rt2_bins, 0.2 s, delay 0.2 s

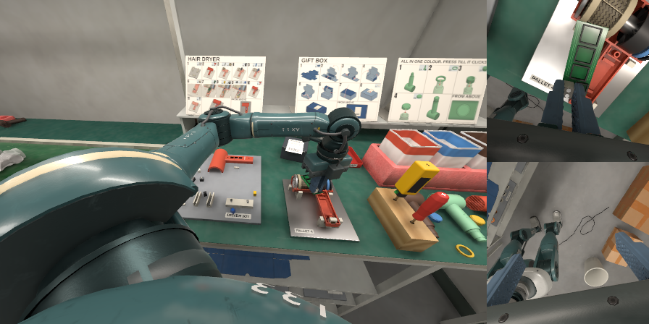R 281 -307 374, 0 0 -100, 0 -100 0, 110. L 480 158 147, 0 0 -100, 87 -50 0, 11. Base. Head 47 39. Camera 88 63 521, 53 57 -63, 73 -68 0

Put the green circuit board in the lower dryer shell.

0 128 128 128 128 128 128 0 132 116 113 127 127 112 255 128 128 128 128 128
